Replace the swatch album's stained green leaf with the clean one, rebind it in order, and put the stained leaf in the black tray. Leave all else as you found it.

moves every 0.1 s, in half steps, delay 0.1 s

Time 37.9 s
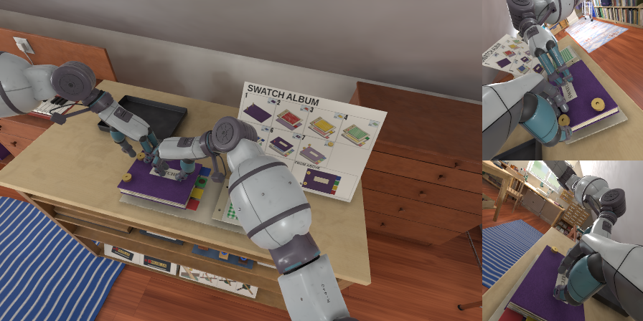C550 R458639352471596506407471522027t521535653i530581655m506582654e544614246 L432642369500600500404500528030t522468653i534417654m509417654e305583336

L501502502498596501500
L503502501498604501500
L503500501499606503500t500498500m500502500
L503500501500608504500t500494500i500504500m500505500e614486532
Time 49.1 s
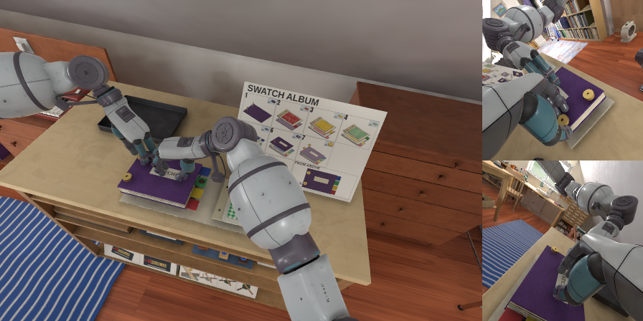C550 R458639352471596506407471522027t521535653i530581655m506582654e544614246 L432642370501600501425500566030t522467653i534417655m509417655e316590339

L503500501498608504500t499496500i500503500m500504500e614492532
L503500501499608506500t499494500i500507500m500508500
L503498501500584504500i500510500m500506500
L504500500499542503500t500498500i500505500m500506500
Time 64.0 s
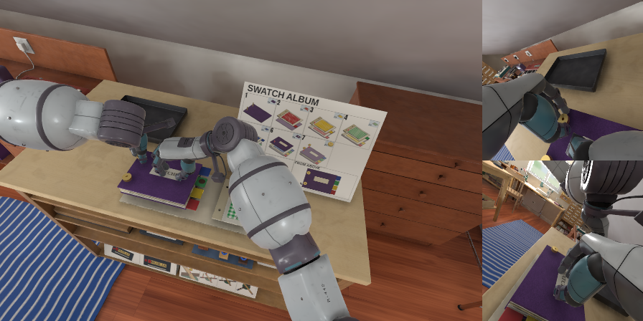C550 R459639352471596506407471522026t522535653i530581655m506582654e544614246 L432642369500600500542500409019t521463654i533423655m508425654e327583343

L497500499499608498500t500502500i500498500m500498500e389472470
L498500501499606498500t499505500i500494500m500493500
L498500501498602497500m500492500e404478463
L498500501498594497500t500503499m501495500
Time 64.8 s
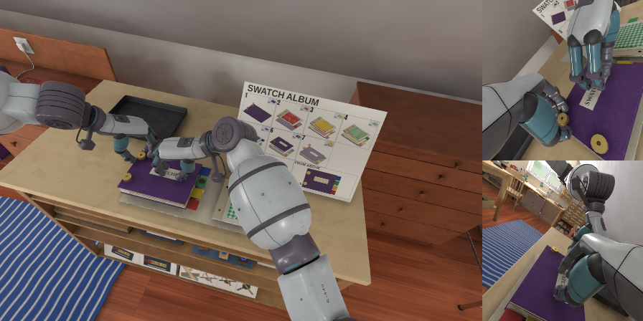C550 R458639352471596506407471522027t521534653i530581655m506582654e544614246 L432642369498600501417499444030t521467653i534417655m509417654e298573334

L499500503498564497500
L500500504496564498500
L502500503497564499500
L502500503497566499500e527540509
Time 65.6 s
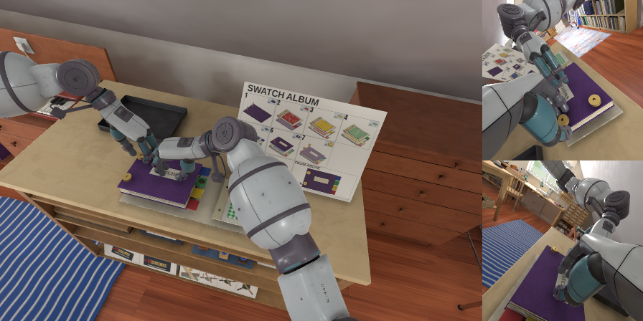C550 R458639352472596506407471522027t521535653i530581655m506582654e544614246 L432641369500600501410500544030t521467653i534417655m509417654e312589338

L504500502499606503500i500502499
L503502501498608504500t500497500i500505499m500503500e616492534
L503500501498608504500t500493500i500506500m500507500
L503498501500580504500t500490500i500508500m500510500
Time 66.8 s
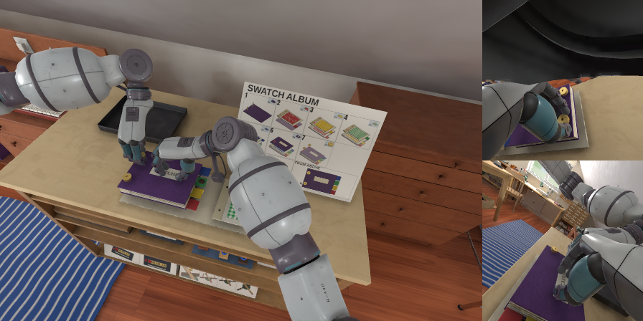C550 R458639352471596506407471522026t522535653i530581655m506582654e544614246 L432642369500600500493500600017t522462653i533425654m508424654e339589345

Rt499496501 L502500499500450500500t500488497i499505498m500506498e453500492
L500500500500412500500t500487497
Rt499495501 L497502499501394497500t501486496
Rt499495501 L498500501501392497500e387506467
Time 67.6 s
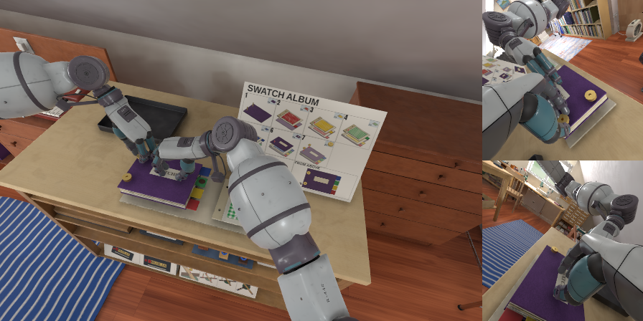C550 R458639352471596506407471522027t521534654i530581655m506582654e544614246 L432642369498600500404498529015t521461653i533426654m509425654e306587336

L500502500502426496500e450482480
L500502500501430497500e464472487
Rt499496500 L500500500501432497500
L500502500502434499500
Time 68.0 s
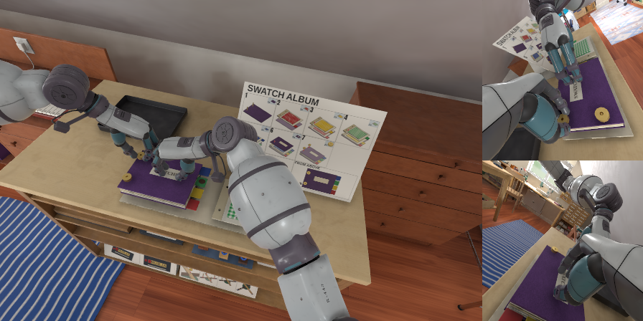C550 R458639352471596506407471522027t521535654i530581655m506582654e544614246 L432641369499600499403499475015t520461653i533426654m509425654e298582333

L500502500503432501500e500500500
L500500500503428501500t504488497m500506498
L501500502503426501500
L499502503503418501500e541518517
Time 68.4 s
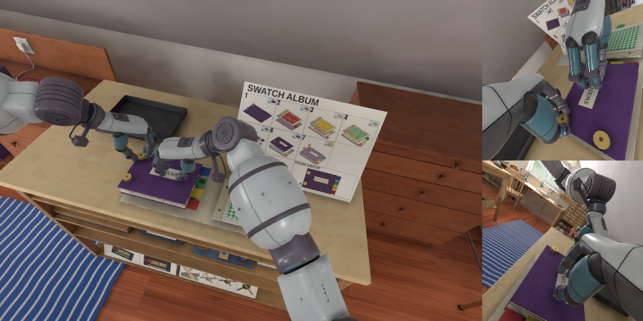C550 R458639352471596506407471522027t521535653i530581655m506582654e544614246 L432641369500600499429500430015t520460653i533426654m509425654e300584333

L500500500501408502500
R500508500t499496501 L500500500501402502500
L501500502502396503500e601528534
L501500502502402503500
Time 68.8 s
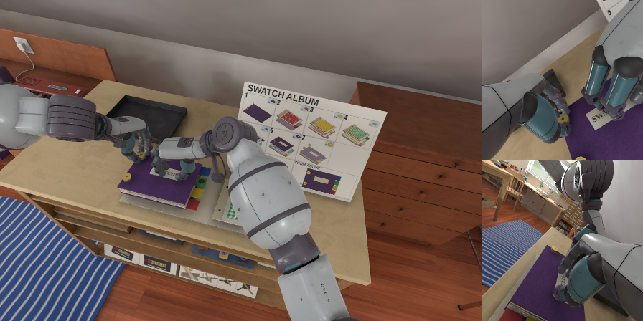C550 R458639352471596506407471522027t521534653i530581655m506582654e544614246 L432641369502600499501499400015t522461653i534425655m509425654e315590339

L501500502503422505500e589520522
L501498502500438504500
L501500502500444504500e563492517
L499500503500456504500t501493499i499504499m500503499e546454521
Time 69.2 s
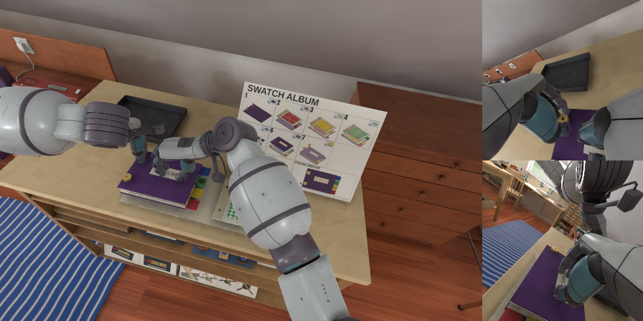C550 R458639352471596506407471522026t521535653i530581655m506582654e544614246 L432642369502600499545499411015t522461653i534425655m509425654e331593342

Lt500499500i500501500m500501500e524450516
Rt500496501 L499498503499516503500t500501500i500499500m500499500e487462506
L497500502498564501500
L498502501500596500500t500500499i500498500m500499500e404464482
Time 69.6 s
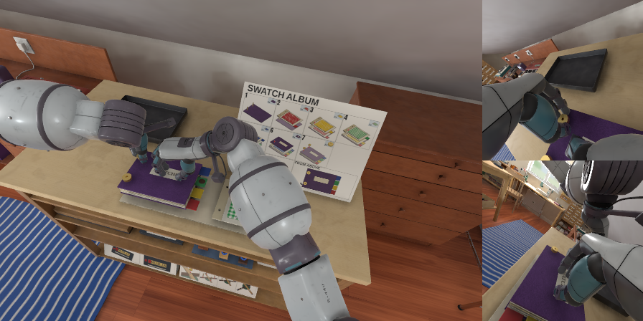C550 R458639352471596506407471522026t521535653i530581655m506582654e544614246 L432641369500600500547500412018t522463654i534425655m509425655e328584344

L498500501499606498500t500501500m500498500
L498500501499606498500t500504500i500495500m500495500e392474466
L498500501498604497500t499505500i500493500m500493500
L500500500498598497500t499504500e418480466
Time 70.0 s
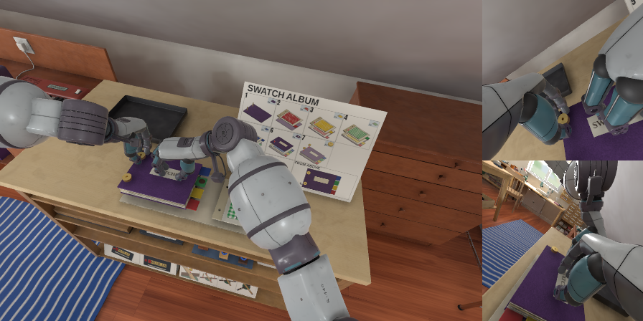C550 R458639352471596506407471522027t521534653i530581655m506582654e544614246 L432642369498600500470499404024t522465653i534421655m509421654e307577338

L499500503500586496500t499501500i500497500
L499500503497576495500
L499500503498572497500t500499500i500501500e474484488
L499500503498568497500
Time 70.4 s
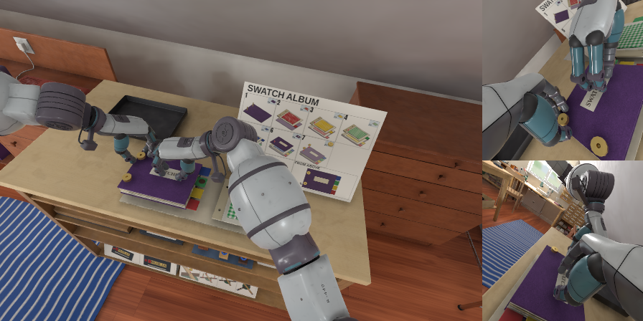C550 R458639352471596506407471522027t521534653i530581655m506582654e544614246 L432642369498600500419499441031t521468653i534416655m509417655e298574334

L499500503498564497500
L500498504498564497500
L502500503497564499500
L504500502497564499500e528530511
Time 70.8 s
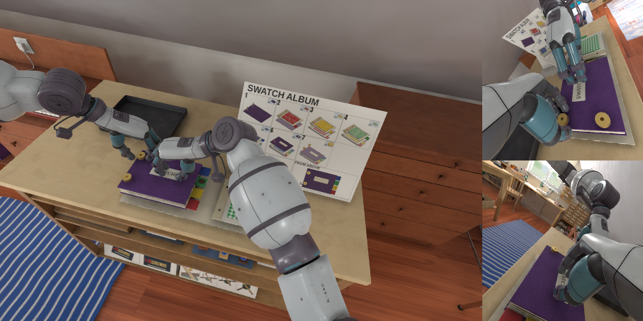C550 R458639352472596506407471522027t521535653i530581655m506582654e544614246 L432641369500600501401500486030t521467653i534417655m509417655e300574335

L504500502497566499500e534556509
L501502502497574499500e551582510
L501504502498586501500e574580517
L501504502498598501500
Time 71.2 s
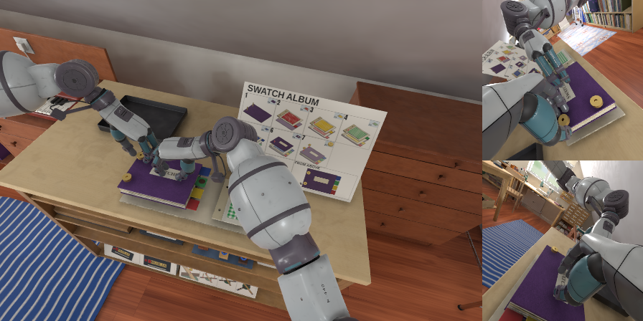C550 R458639352472596506407471522027t521534653i530581655m506582654e544614246 L432642369501600501411500547030t521467653i534417655m509417655e310588337

L503500501499604503500
L503500501499608503500t500497500i500504500m500503500e613494533
Rt500497501 L503500501498610504500t500493500i500506500m500507500
L504498502499592506500t500490500i500506500m500510500
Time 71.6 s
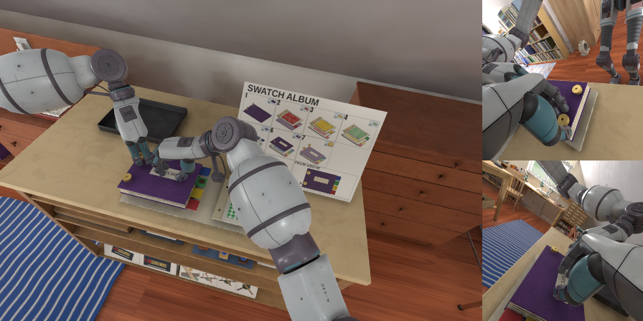C550 R458639352472596506407471522027t521535653i530581655m506582654e544614246 L432642369502600501462500593027t521466653i534419655m509418655e332589343

L503500501500550504500t500495500i500506500m500505500
Lt499498500i500503500
Lt499495498i499503499m500501499
Rt500495500 Lt500489497i499504498m500504498
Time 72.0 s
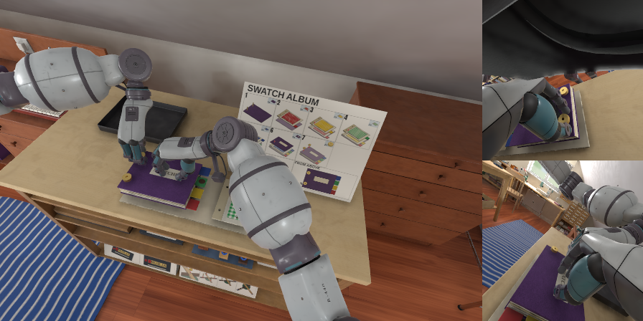C550 R458639352472596506407471522026t522535653i530581655m506582654e544614246 L432642369501600500494500600019t522463654i534424655m509424655e339589344

Lt501485495i499505498m500505497
hold
L502500499500488500500t501485496i499506499m500506498
L502498499500460500500t501486496i499506498
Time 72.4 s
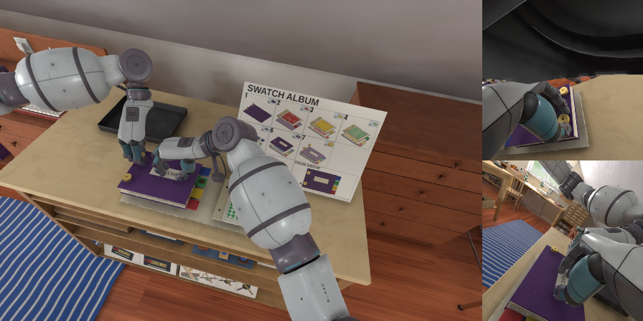C550 R458639352471596506407471522026t522535653i530581655m506582654e544614246 L432642369500600500492500600016t522461653i534425654m509424654e338589344

Rt499496501 L500498500500436500500
L500498500499426498500
L500496500499424498500
L500496500501424497500
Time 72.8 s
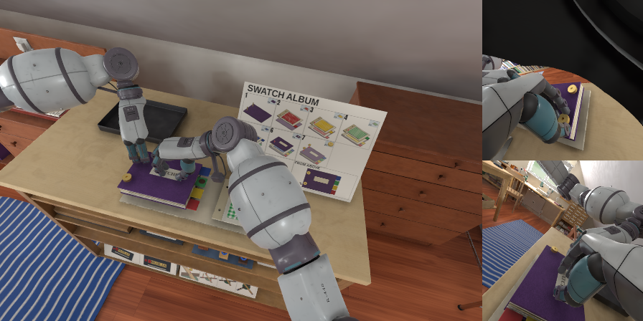C550 R458639352471596506407471522027t521534653i530581655m506582654e544614246 L432642369499600500448499585015t521461653i534426654m509425654e325592341

L500498500501424497500
Rt499497501 L500496500501424497500
L500498500501424497500
L500498500501424497500
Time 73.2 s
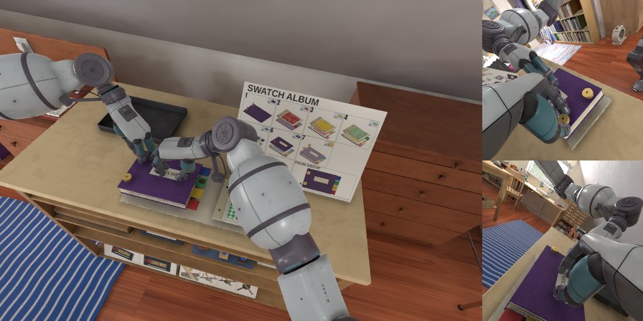C550 R458639352471596506407471522027t521534653i530581655m506582654e544614246 L432641370498600500410498543015t521461653i534426654m509425654e310593336

L499498498502426496500t504486497
L501498497502426496500
L502498499501424497500
Rt500497501 L502496499502424499500
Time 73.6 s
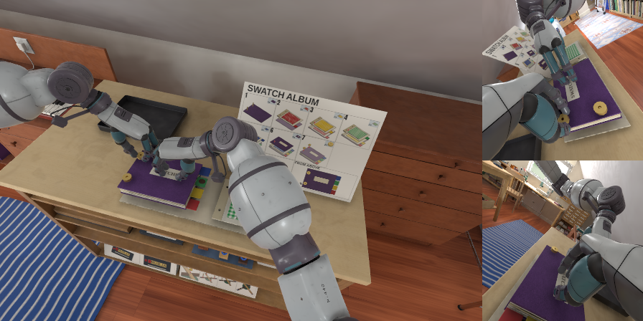C550 R458639352471596506407471522027t521534653i530581655m506582654e544614246 L432641369499600499401499488015t521461653i534426654m509425654e300592331

L500496500502426499500
L502496499502426499500
L502496499502424499500
L501498502503424501500
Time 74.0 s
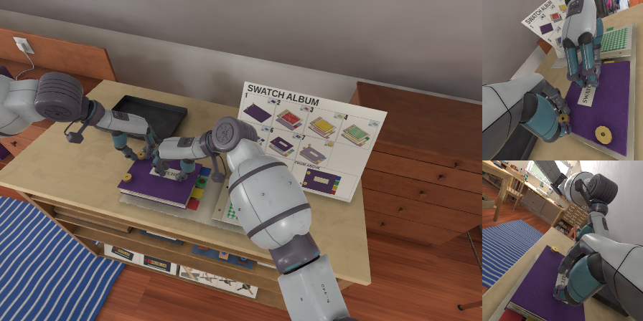C550 R458639352472596506407471522026t521535653i530581655m506582654e544614246 L432641369500600499423499437015t522460654i534425654m509425654e300594331

L501500502503424501500
L503500501503424501500
L501500502503424501500
L501498502502426503500
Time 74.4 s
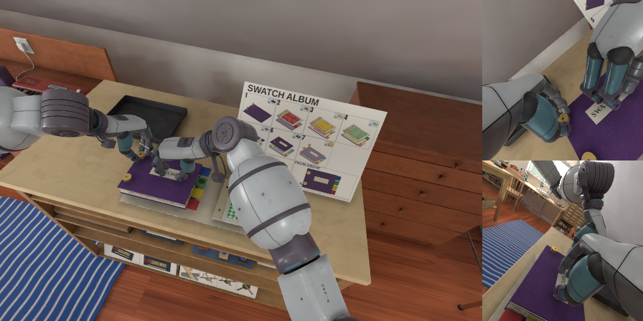C550 R458639352472596506407471522026t521535653i530581655m506582654e544614246 L432640369501600499469499405015t522460654i534425654m509425654e310600334

L501498502502426503500
L503498501502432503500
L503500501502458503500
hold
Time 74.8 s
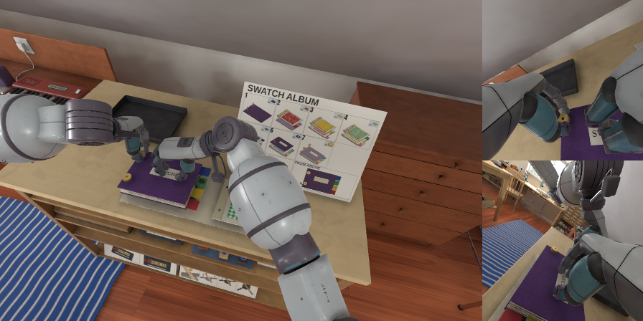C550 R458639352472596506407471522026t521535653i530581655m506582654e544614246 L432640369501600500519499402015t522460654i534425654m509425654e324606336

hold
hold
Le502492503
Rt499496500 L500498500
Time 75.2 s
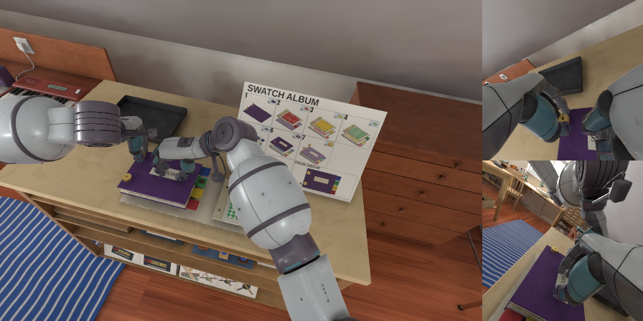C550 R458639352472596506407471522026t521535653i530581655m506582654e544614246 L432640369500600500522500402015t522460654i534425654m509425654e325605337

L498494501
L499492503
L501492502
hold
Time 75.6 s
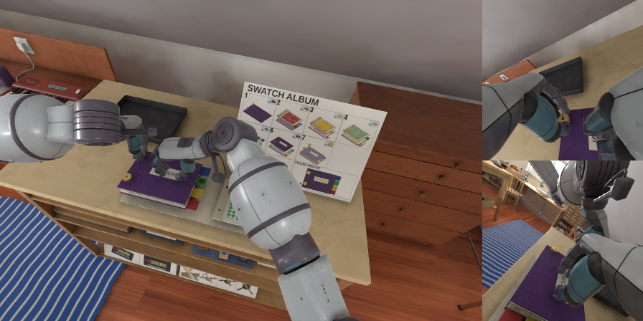C550 R458639352471596506407471522027t521535653i530581655m506582654e544614246 L432639369500600500522500402015t522460654i534425654m509425654e325604337

Rt500496501
hold
hold
L492490495
L480480487
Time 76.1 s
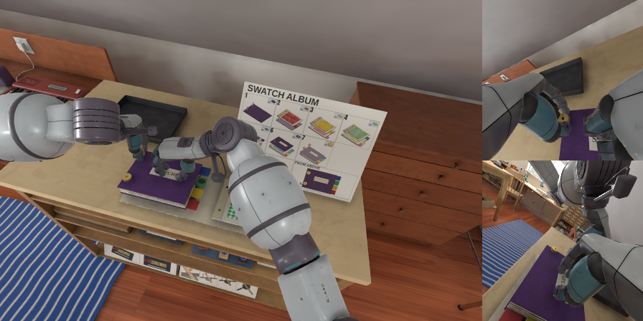C550 R458639352471596506407471522026t521535653i530581655m506582654e544614246 L431638369500600500522500402015t522460654i534425654m509425654e324604337

L456486471e455474495
L433500457e430462490
L422504447e421474479
L421508445e420490470
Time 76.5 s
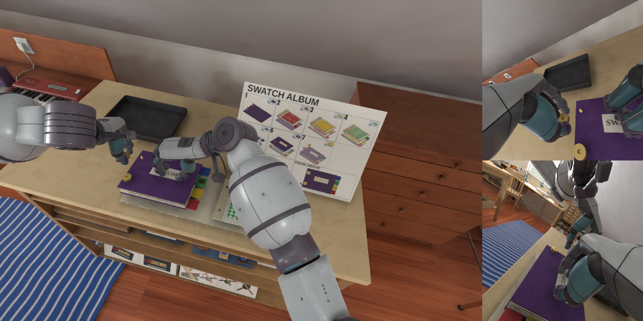C550 R458639352471596506407471522027t521535653i530581655m506582654e544614246 L419636360500600501522501402015t522460654i534425654m509425654e311599334

L427528451e426502464
L439552458e436512462
Rt500497501 L464570476e460520470
L488576491e483526480
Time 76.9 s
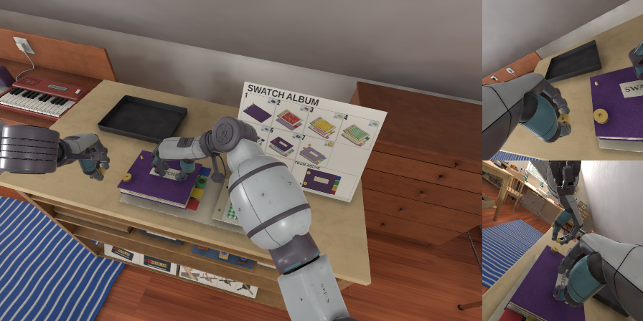C550 R458639352471596506407471522027t521534653i530581655m506582654e544614246 L406646351500600501522501402015t522460654i534425654m509425654e297601327

L499566498497500502500e497524488
Rt500497501 L501544502e500516493
L501528502e500510496
L500522500e498508497
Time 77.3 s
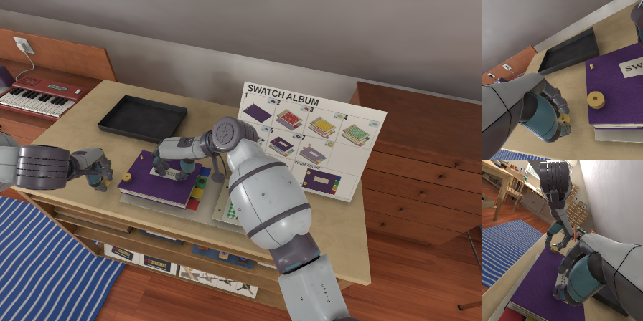C550 R458639352471596506407471522026t522535653i530581655m506582654e544614246 L406656351499600499522500402015t522460654i534425654m509425654e297605325

L500520500e498506497
L500518500502500499500t501490497i499505498m500504498
Rt500496501 L501510502t500497499i500502499m500501499
Lt500501500i500499500m500499500
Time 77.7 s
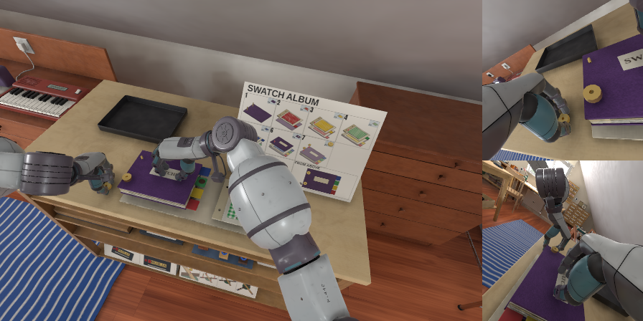C550 R458639352472596506407471522026t521535653i530581655m506582654e544614246 L406660351500600500522500402016t522461653i534424654m509425654e296606324

hold
Lt500501500i500499500m500499500
Li500499500m500499500
Lt500503500i500497500m500497500
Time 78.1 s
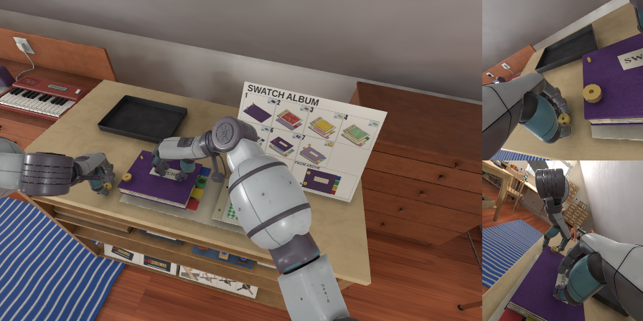C550 R458639352472596506407471522026t521535654i530581655m506582654e544614246 L406660351500600500522500402019t522462654i534422654m509423654e296606324

Lt500507500i499493500m500493500
Rt499495500
Lt500503500i500497500m500496500
Lm500499500
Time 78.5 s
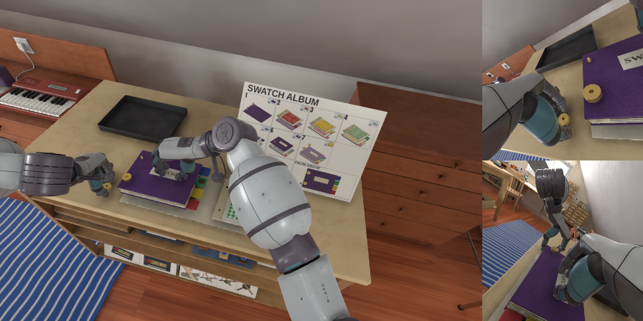C550 R458639352471596506407471522027t521535653i530581655m506582654e544614246 L406660351500600500522500402032t522468654i534416654m509417654e296606324

Lt500499500i500501500
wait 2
L500484500
Rt500496501 L500462500
L501438502
L503422501e506468517
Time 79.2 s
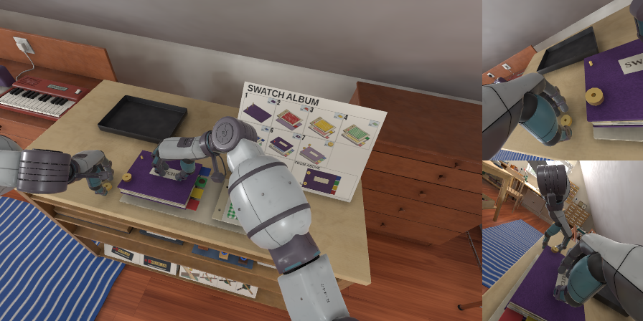C550 R458639352471596506407471522027t521534653i530581655m506582654e544614246 L406654351500600500522500402031t522468654i534417654m509417654e297604326

L508412497e515464524
L518412496e530466529
L543436490e550462539
L561462485e569454546
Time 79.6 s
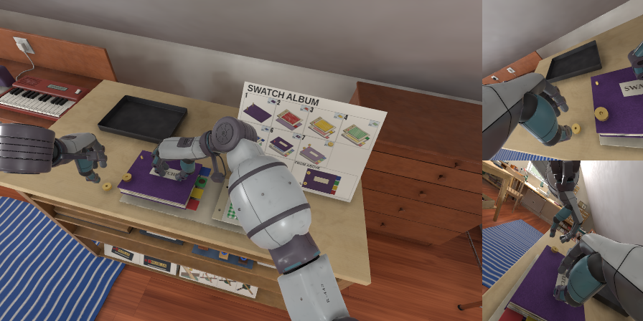C550 R458639352472596506407471522027t521534653i530581655m506582654e544614246 L410634350500600501522500402031t522468654i534417654m509417654e303596332

Rt500497501 L557482486e563456541
L540492489e543464527
L518498496e522482512
Le507492503
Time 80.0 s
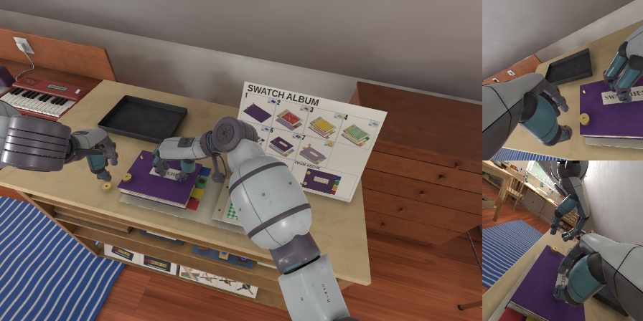C550 R459639352471596506407471522026t522535653i530581655m506582654e544614246 L419632347500600500522500402031t522468654i534417654m509417654e313588338

hold
Rt500496501
L503502501
hold
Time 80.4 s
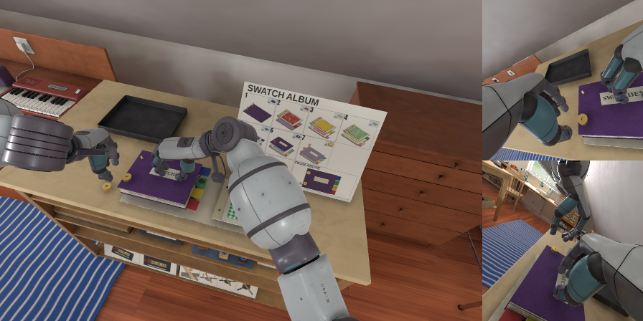C550 R458639352471596506407471522026t521535653i530581655m506582654e544614246 L419632347500600500522500402031t522468654i534417654m509417654e313588338

hold
L501502502
Rt500495501
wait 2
L518510503e517490508
L535520507e535494514
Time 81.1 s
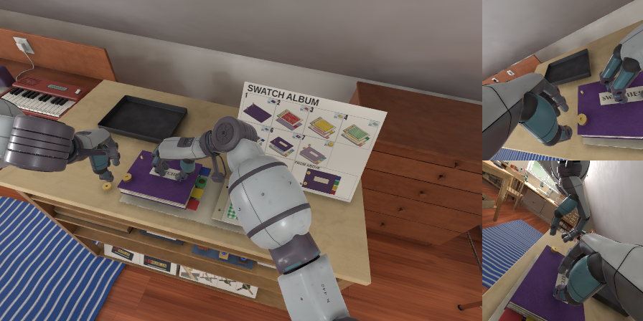C550 R458639352472596506407471522026t521535653i530581655m506582654e544614246 L420632347500600500522500402031t522468654i534417654m509417654e314587339

L539526509e540508511
Rt500496501 L533532508e532516506
L519532504e517516501
L506530501500506500500e493512497
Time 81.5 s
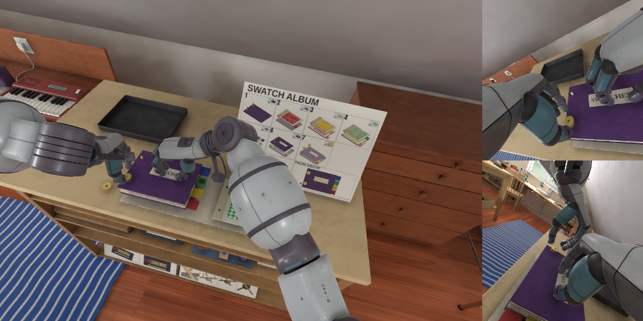C550 R458639352471596506407471522026t522535653i530581655m506582654e544614246 L428638349500600500522500402031t522468654i534417654m509417654e321590340

L500520500499544498500e448490485
L501508502499586498500e402468471
L497500502499604498500e386462460
L496500500499604498500
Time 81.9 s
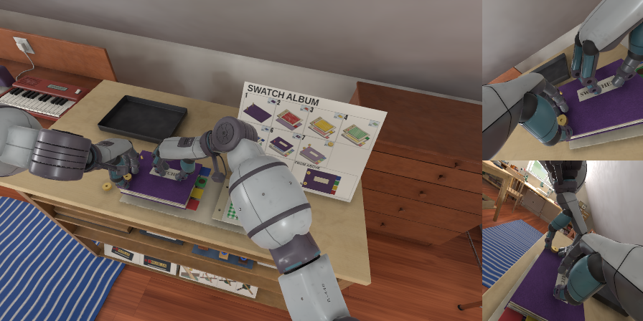C550 R458639352471596506407471522026t522535654i530581655m506582654e544614246 L428642349498600500479499402030t522467654i534417654m509417654e305585336

Rt499495500 L498500501500594496500t499499499e414472460
L499502503499584494500t499500500
L498502501498578497500
L498502501496572498500e473474486
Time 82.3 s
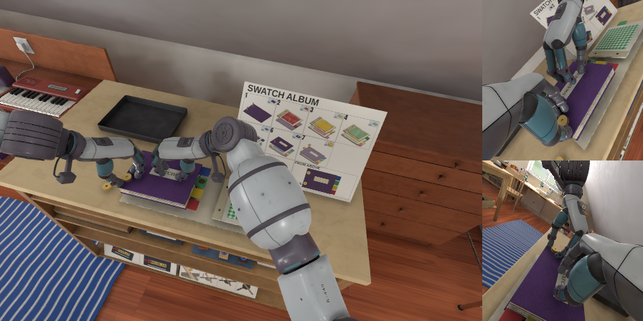C550 R458639352471596506407471522027t521535653i530581655m506582654e544614246 L428642349499600501422499438030t521467653i534417654m509417654e292580330

L499502503496568498500
L499502503496566498500
L501502502497566499500
Rt500496501 L501502502499566498500
